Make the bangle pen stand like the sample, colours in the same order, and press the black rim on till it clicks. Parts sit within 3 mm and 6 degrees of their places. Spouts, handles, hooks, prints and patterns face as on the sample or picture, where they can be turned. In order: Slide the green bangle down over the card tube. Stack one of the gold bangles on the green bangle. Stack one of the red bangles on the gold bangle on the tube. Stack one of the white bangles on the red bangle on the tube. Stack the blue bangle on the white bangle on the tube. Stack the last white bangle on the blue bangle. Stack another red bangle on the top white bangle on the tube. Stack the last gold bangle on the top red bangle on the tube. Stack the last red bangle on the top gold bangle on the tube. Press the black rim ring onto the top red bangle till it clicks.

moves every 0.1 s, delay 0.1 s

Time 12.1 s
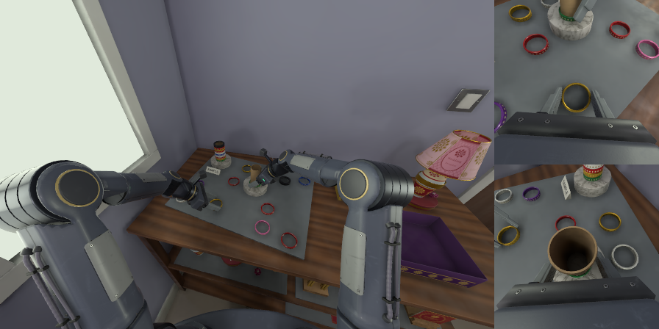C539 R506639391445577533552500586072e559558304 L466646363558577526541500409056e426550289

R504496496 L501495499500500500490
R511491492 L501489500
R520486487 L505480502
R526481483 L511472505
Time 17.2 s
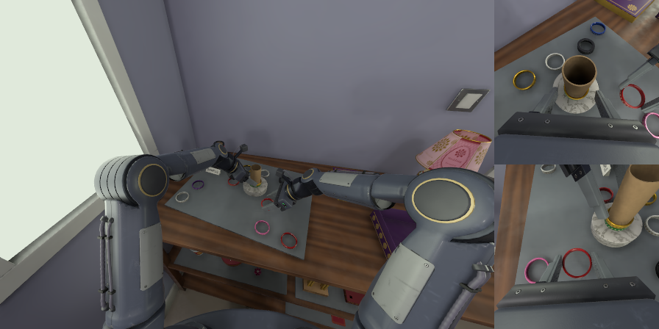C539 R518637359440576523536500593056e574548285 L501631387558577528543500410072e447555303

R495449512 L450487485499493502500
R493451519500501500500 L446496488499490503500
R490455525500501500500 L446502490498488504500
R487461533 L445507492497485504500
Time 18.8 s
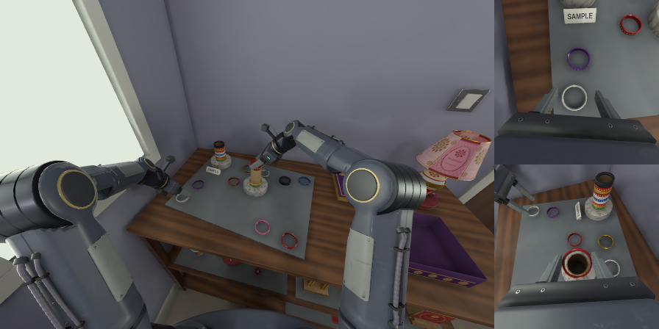C539 R506612391441577525539500592056e559555301 L426641374525587542586500449072e428547285

hold
hold
hold
R501501499 L500502499
R501504499 L500504499
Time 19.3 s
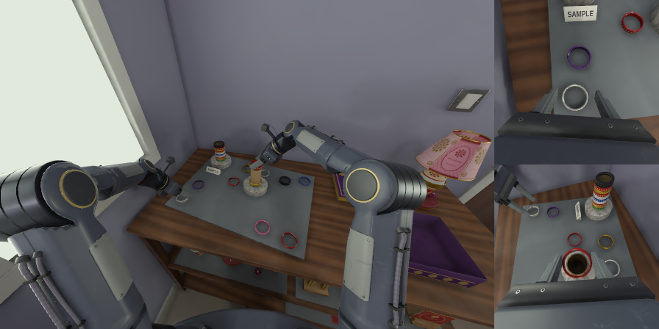C539 R506613391441577525539500592056e559555301 L426641373525587542586500449072e428547285

R500508499 L500506500
R500512498 L500506500
R500518498 L499506500
R501524499 L500505499
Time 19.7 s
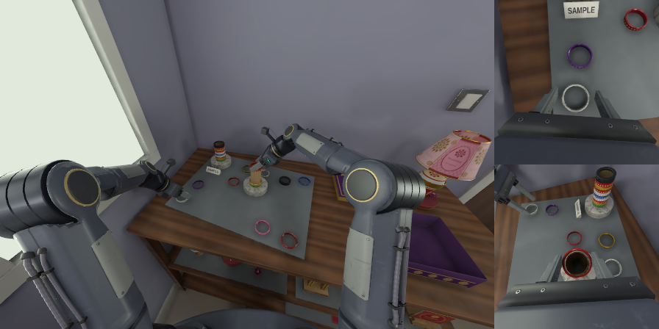C539 R506617390441577525539500592056e560556301 L426644374525588541586500449072e428548286

R500530499 L500504500
R501534499e505509510 L501503499
R501531499e505509509 L500502499
R501522499e503507507 L501502499
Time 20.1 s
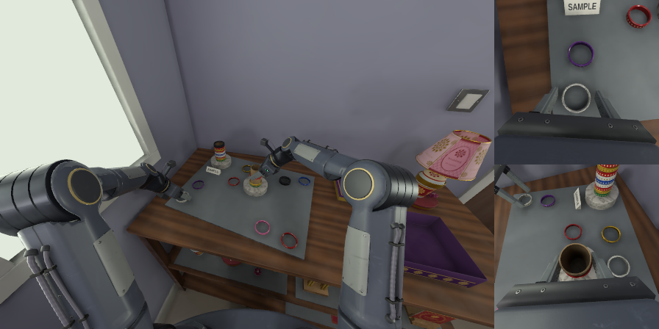C539 R506631390440576525539500592056e561559305 L426646374525588541586500449072e427549287

R500514499e501506505 L500502499
R500506499 L500502499
L500501499
hold
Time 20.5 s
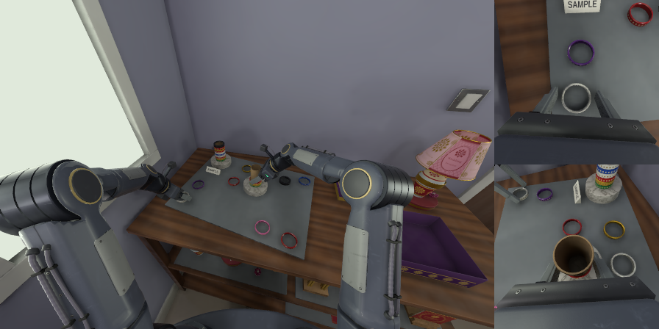C539 R506634390441577525539500592056e562560306 L426647374525588541586500448072e427549288

hold
R500499499500500499516 L501499499500500500460
L501499499500500500460
L500499499500500500460
hold
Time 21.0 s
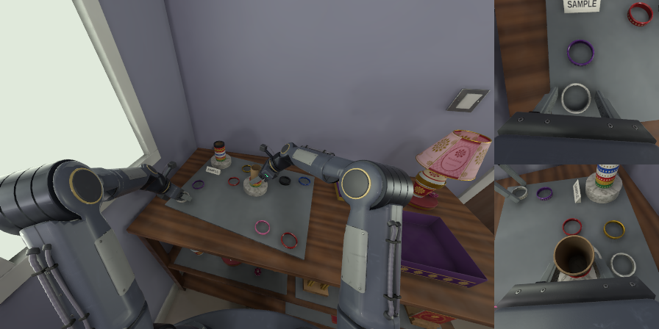C539 R506634390441577525539500592070e561560306 L426647374525588541586500448068e427549288

L500499500500500500460
L501499500500500500460
L501499499500500500490
L500499499500500500490
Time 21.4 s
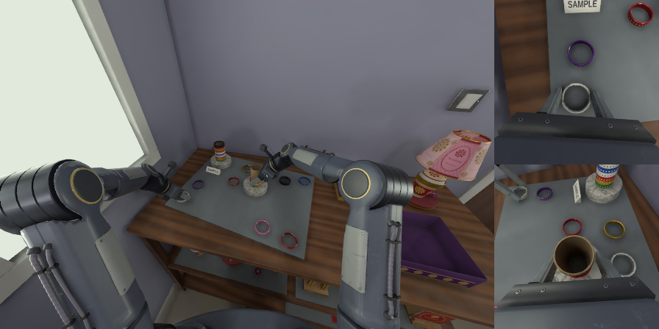C539 R506634390441577525539500592072e561560306 L426647374525588541586500448057e427549288

R504497497 L501496499500500500490
R510493495 L502490499
R520486491 L509481501
R530480486 L519475503
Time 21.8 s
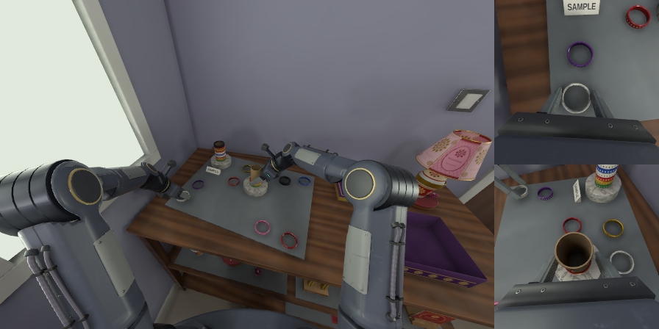C539 R509632389441577525539500592072e564558304 L427644374525588541586500449057e428548286

R540478486501501501500 L531472505500502501500
R546482491500502501500 L540470506500504501500
R548492499500503500500 L544471508500506500500
R550502507500504499500 L548472509500507499500
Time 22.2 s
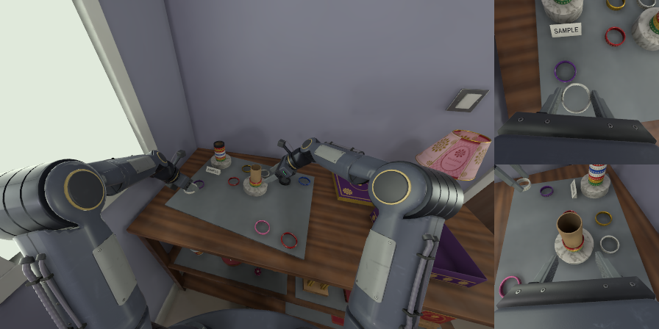C539 R524625386441576526541500591072e570555298 L439634377526588540584500446057e432546284

R548510513500504500500 L548474508500508500500
R546516517500504500500 L550475508501509500500
R544518518500505500500 L549477508501509500500
R544519519500505500500 L551478508500509500500
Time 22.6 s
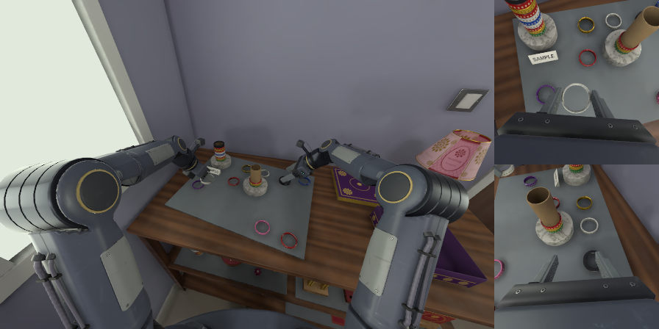C539 R546631393443577530547500588072e577560301 L461622381531588537576501435057e440545285

R543518518500504500500 L551479508500509500500
R542517516500503500500 L552481509500509499500
R537513512500503500500 L552483509500509499500
R528508507 L551485508500508499500
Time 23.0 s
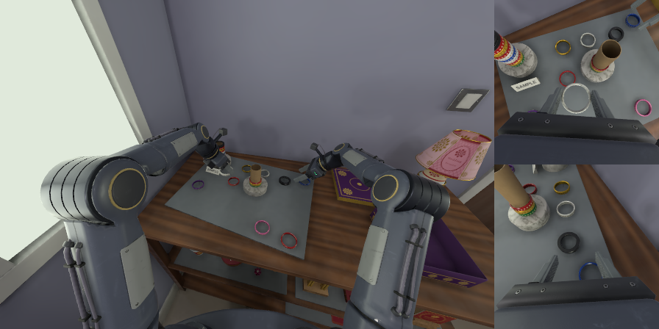C539 R561637399444577532550500586072e581567306 L480615385535588533568500427057e446546289

R518505504 L550486508501507500500
R510506501 L549489508501505500500
R503505500 L545494508500504500500
L537500506
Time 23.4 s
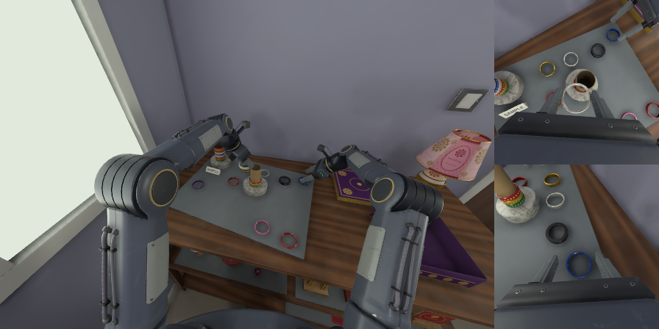C539 R568640401445577533551500586072e584572309 L500610389538588530562500421057e456550295

L525504504
L512505502
L504505500
hold
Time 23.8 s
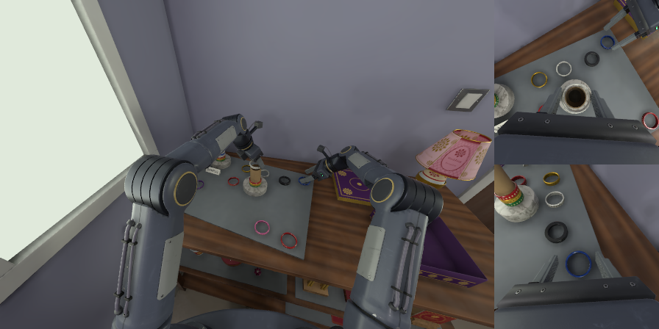C539 R568641401445577533551500586072e584572309 L509612391538588529561500420057e463553299

hold
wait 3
R499499499 L498499499
hold
L498500499
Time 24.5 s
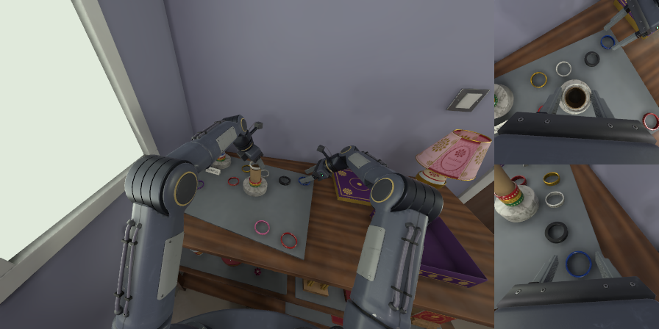C539 R568641401445577533551500586072e584572309 L509613391538588529561500420057e463553299

hold
R499499499
hold
R499500499 L499500499
R499503499501500499500 L499502498501500499500
R500505500 L499505498
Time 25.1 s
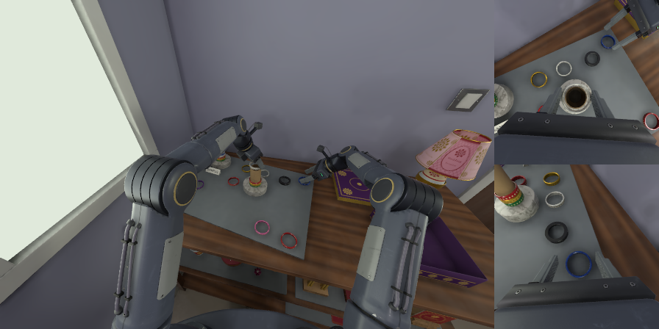C539 R567641401445577533551500586072e584572309 L509613391538588529561500420057e462553299

R500505500 L499507499
R500506501 L499512499
R499506500 L499518499
R499505500 L499524499
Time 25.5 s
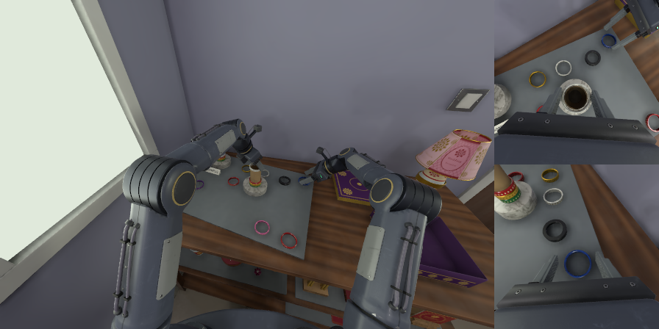C539 R568644402445577533551499586072e584573309 L509617391539587530561500420057e462553300

R499503499 L499529499
R499502499 L499529499
R499502499 L499523499
R499502499 L499515499
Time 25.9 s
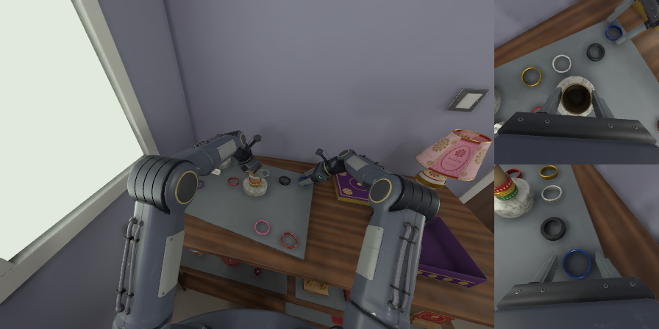C539 R568645402445577533551499586072e585574310 L509629391539587530561500420057e462555302

R499502499 L499508499
R499501499 L499503499
L499501499
hold
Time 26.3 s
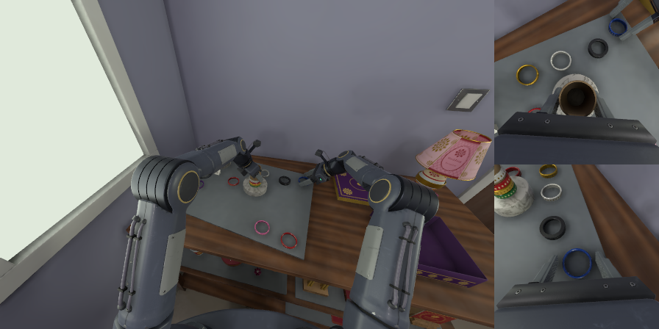C539 R568647402445577533551499586072e585574310 L509632391539587530561500420057e462556302

R499499499500500500460 L499499499500500500516
R499499499500500500460
R499499499500500500460
hold
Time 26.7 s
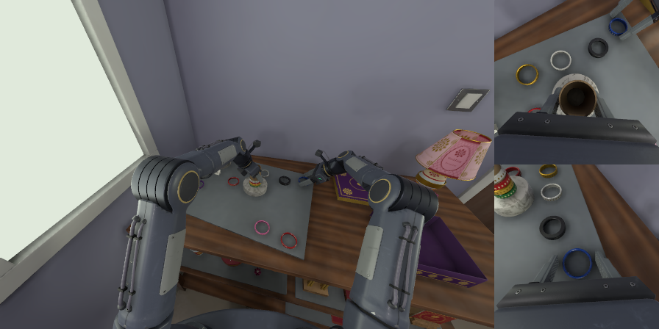C539 R567647402445577533551500586064e585574310 L509632391539587530561500420059e463556303

R500499499500500500460
R500499499500500500490
R499498499500500500490 L498498498
R498491499500500500490 L493494494
R495480499 L486489489
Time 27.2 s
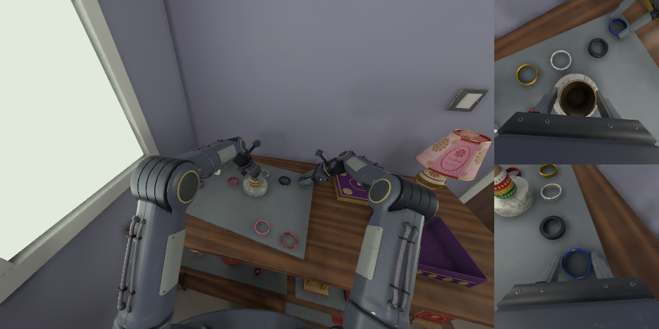C539 R567646402445577533551500586056e585574310 L509632391539587530561500420073e462556302

R488467497 L478483484
R479459496 L474482483500501499500
R469456494 L472489493501505498500
R463459493 L472500507502509496500
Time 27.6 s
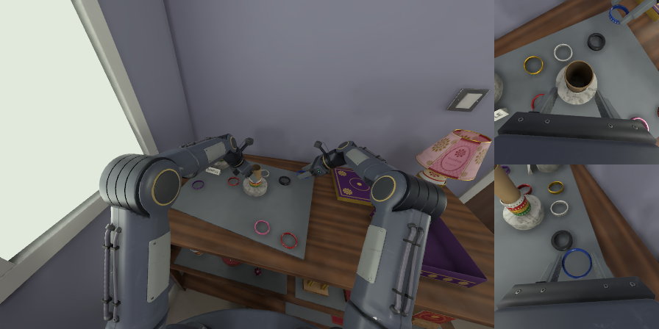C539 R560631401445577533551500586056e580566306 L499626385541587529559500419073e454550296

R457463493 L474510517503514495500
R455467493 L477514520504516493500
R451471492 L478518521504518492500
R450475491 L479519520503517492500
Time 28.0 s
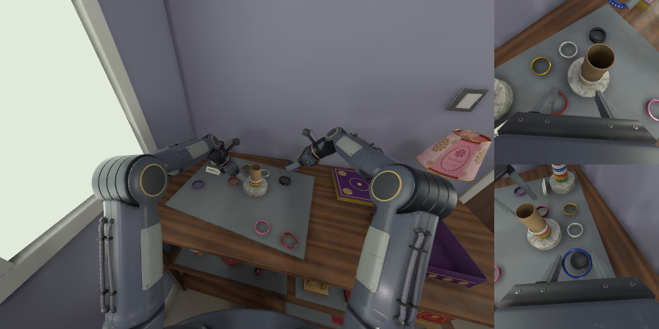C539 R542618397445577533552500586056e573558301 L489631393554581523540500408073e444558306

R447479490 L481521517502515493500
R447483490 L484519513502511495500
R446488490 L489516507501506497500
R449493491 L495511502
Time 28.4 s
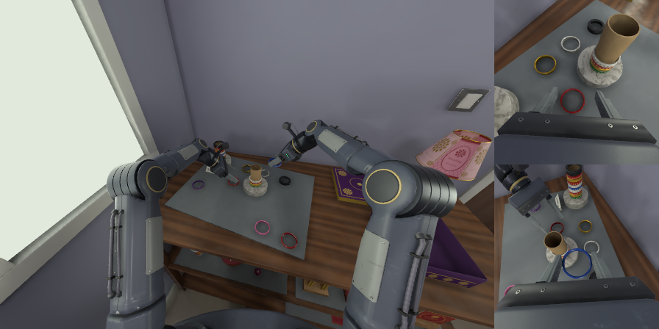C539 R521611393445577533552500586056e565553297 L483639398563576516524500403073e438569315

R455498492 L499506500
R466502493
R480505496 L500499499
R491506497
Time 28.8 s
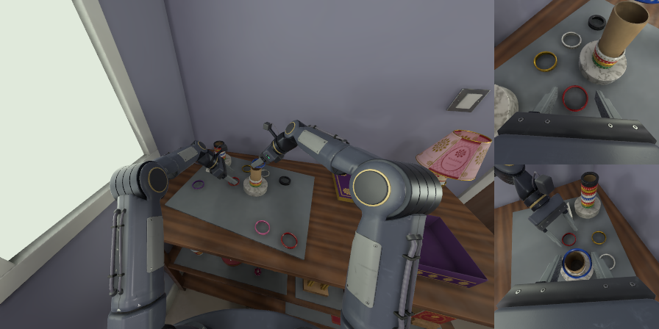C539 R506611391445577533551500586056e559552297 L482641399563576515524500403073e438570316

R497504498
hold
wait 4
R502499499 L502499499
hold
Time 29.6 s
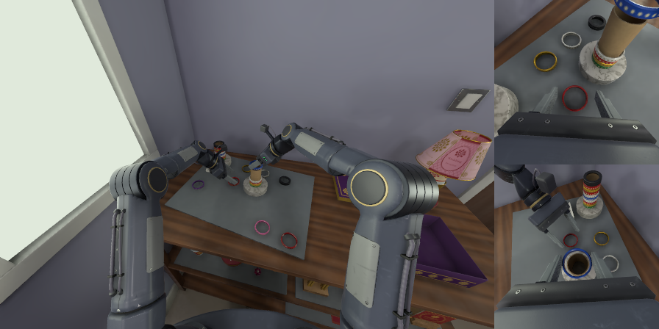C539 R505613390445577533551500586056e558552297 L482641398563576516524500403073e438569315

hold
hold
R500501499
R500504500
R500507500
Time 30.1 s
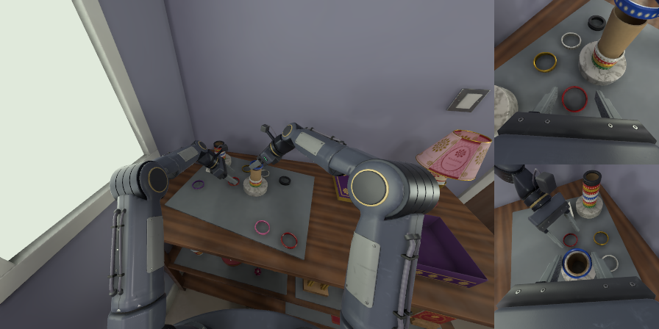C539 R506613391445577533551500586056e559552297 L483641398563576516524500403073e438569315

R500509499
R500513498
R500517499
R500523499
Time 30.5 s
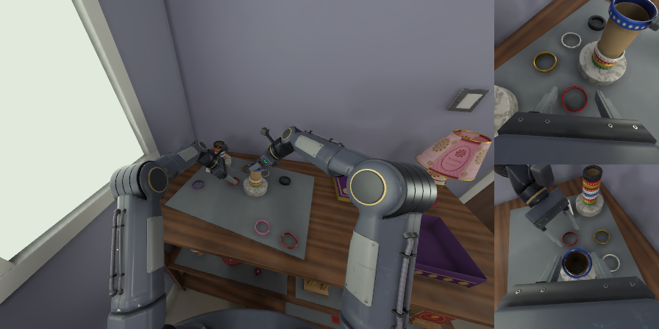C539 R506618391445577533551500586056e559553298 L483641398563576516524500403073e438569316

R500526499
R500522499
R500517499
R500510499
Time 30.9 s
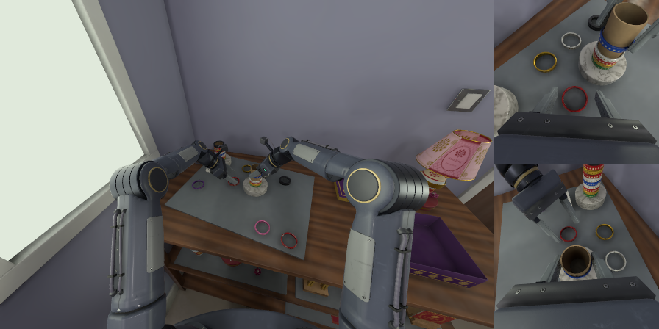C539 R506626391445577533551500586056e559555300 L483641398563576516524500403073e438569315

R501505499500500500516
hold
R500499499
hold
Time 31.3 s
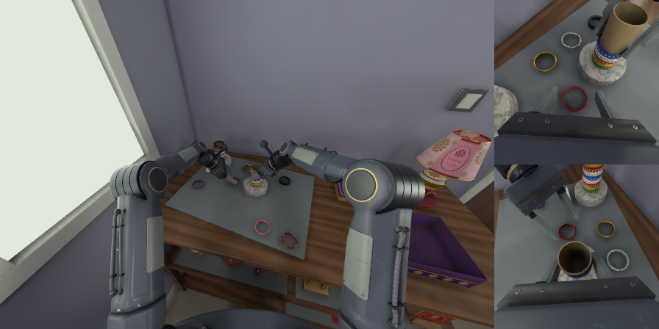C539 R506629391445577533551500586060e559556301 L483641398563576516524500403073e438569315

hold
hold
R501499498
R507495495
R513490491
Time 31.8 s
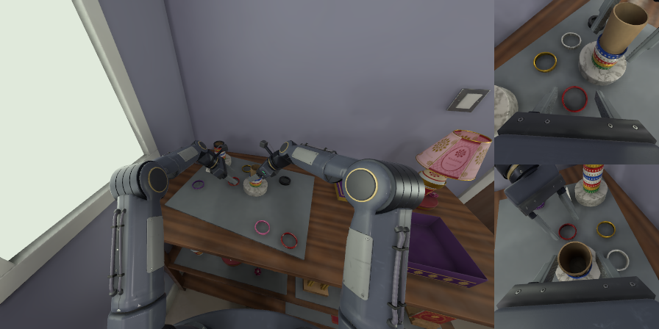C539 R506629391445577533551500586072e559556301 L483641398563576516524500403073e438569315

R520484487
R524483485
R526489491
R526499500500499500497
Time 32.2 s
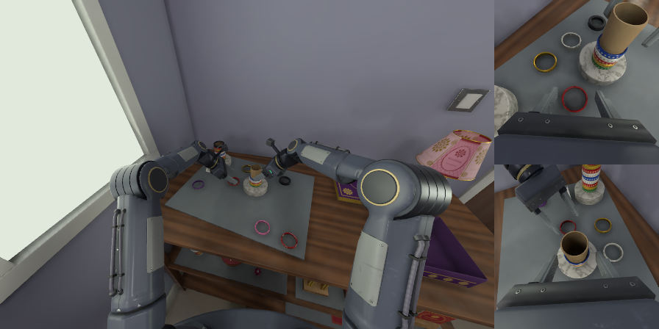C539 R514624386445577533551500586072e565551294 L483641398563576515524500403073e438570316

R524512515500498500500
R524521528500497500500
R516527537500497500500
R507527542500497500497
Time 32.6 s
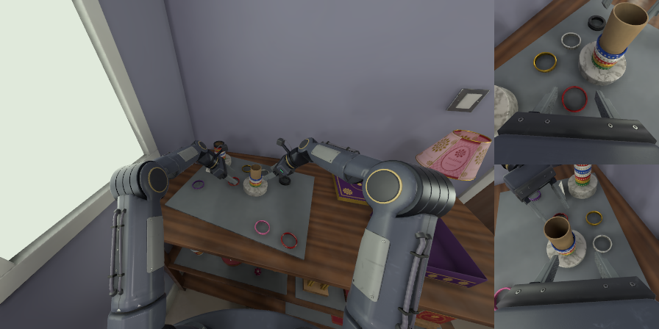C539 R523628392444577532549500587069e567556300 L483641399563576516524500403073e438570316

R494522541500497500500
R487517539500497500500
R484511530501498500500
R485506521501499500500
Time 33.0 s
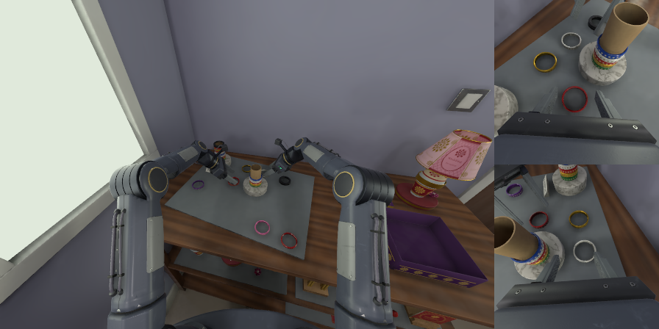C539 R521638410443577528545501589066e561576319 L483641398563576516524500403073e438569315

R490504511 L500499499
R495505505
R500503501
hold
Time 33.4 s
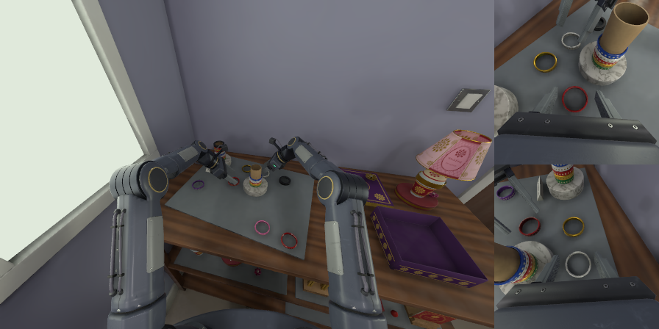C539 R517641415443577528544500590066e559580321 L483641398563576516524500403073e438569315

hold
hold
R500507500
R500514500
R500516500
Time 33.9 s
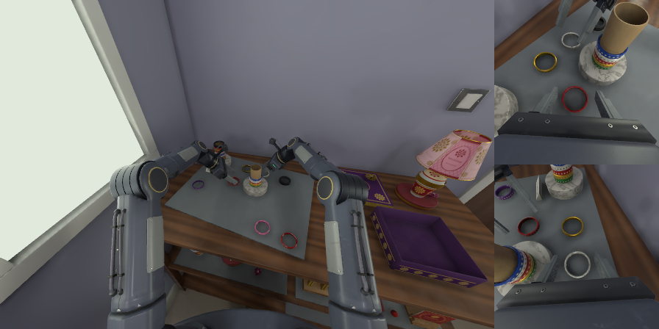C539 R518641415443577529544500590066e559581322 L483641398563576516524500403073e438570315

R500511499
R500505499
hold
hold
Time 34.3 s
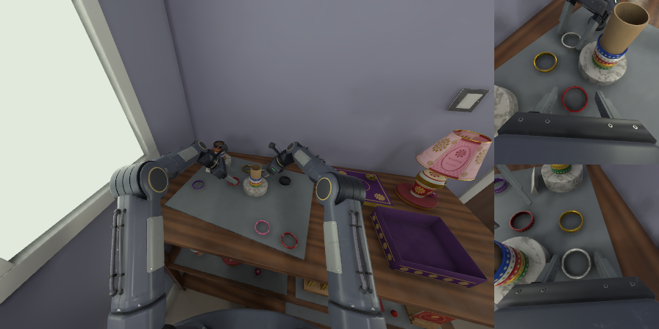C539 R518647415443577528544500590066e559583323 L483641398563576516524500403073e438570315

R500499498501500501460
R500499499501500501460
R500499499500500500460
hold
